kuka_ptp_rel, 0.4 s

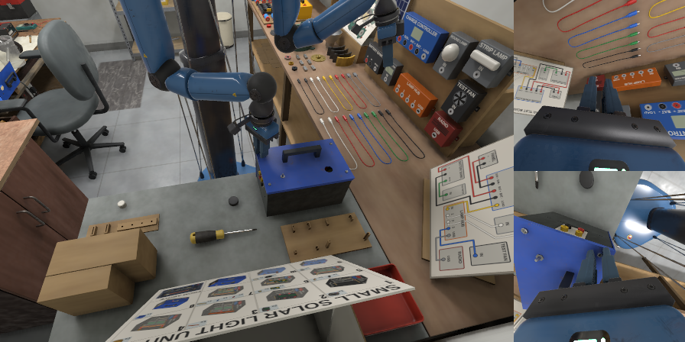R joints -28 -6 109 0 -103 -68, 360 -67 158, 0 0 -100, -99 -10 0, 15. L joints 35 -1 131 0 -108 0, 395 434 316, 31 21 -93, -57 82 0, 16. Torso joints 845. Base. Camera 811 -401 726, -53 37 -76, 58 81 -1

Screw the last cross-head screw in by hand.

R: PTP_REL {A1 0.18, A2 -0.12, A3 0.07, A4 0.11, A5 0.01, A6 -48.11}
